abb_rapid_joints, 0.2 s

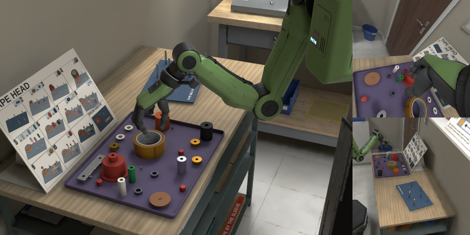R joints 16 -3 116 -95 -5, 525 -135 184, 0 0 -100, 100 8 0, 34, tips 15 22 125, 24 71 125, 6 71 126, -10 40 66. Torso joints 809. Base. Camera 660 965 918, -15 -83 -54, -98 19 -2
MoveAbsJ [15.7,-2.9,115.7,-94.5,-4.9], vmax, fine, tool0;
g_MoveTo 33.8;
Set_thumb [15.0,22.3,124.8];
Set_index [23.8,70.9,125.2];
Set_middle [6.0,71.3,125.6];
Set_ring [-10.1,40.1,65.7];
Set_torso [809.4];
Set_base [0.0,0.0,0.0];

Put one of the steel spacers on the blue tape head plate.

MoveAbsJ [16.0,-2.8,115.9,-95.2,-4.8], vmax, fine, tool0;
g_MoveTo 33.5;
Set_thumb [15.2,22.4,124.8];
Set_index [23.8,71.1,125.2];
Set_middle [6.0,70.6,124.9];
Set_ring [-10.1,40.1,65.6];
Set_torso [783.9];
